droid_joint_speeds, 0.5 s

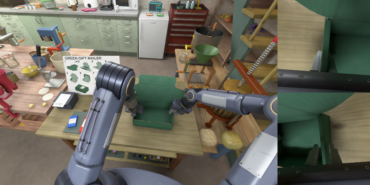R joints 14 47 25 95 -32 39 24, 528 -110 85, 12 31 -94, 6 -95 -31, 26. L joints -31 56 -31 107 -21 3 37, 529 134 22, 40 2 -91, 6 -100 0, 9. Torso joints 527. Base. Head 11 47. Camera 51 15 741, 67 14 -73, 20 -98 0

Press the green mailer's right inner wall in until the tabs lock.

[-0.68, 0.01, -0.63, 0.12, -0.57, -0.24, 0.75, 0.76, 0.00, 0.00, 0.00, 0.00, 0.00, 0.00, 0.00, 0.92, 0.000, 0.000, 0.000, 0.000, 0.00, 0.00]
